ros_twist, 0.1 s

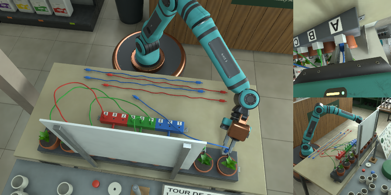R 823 472 93, 85 -22 -48, 25 97 0, 15. Camera 1138 201 1023, -48 -10 -87, -17 99 -2

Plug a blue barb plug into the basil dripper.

twist: {linear: {x: 0.001, y: 0.001, z: 0.018}, angular: {x: 0.00, y: 0.00, z: 0.00}}
gripper: {position: 0.000}
